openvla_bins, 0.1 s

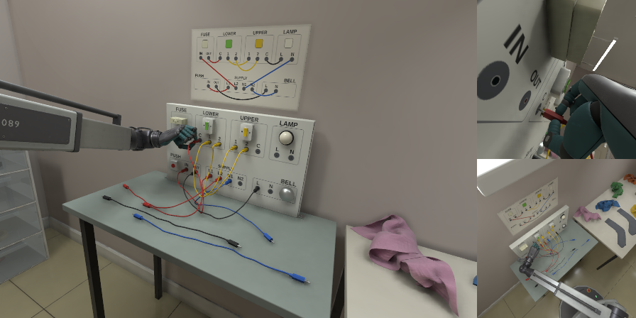R -162 -62 855, 84 50 22, 54 -74 -40, 0, tips 18 35 104, 19 59 103, 7 32 73, -8 30 66, -18 31 59. Base. Camera 1191, 8 -95 -29

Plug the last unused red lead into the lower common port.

128 128 128 128 128 128 0 128 128 128 128 128 128 128 128 128 128 128 128 128 128 128 128 128 128
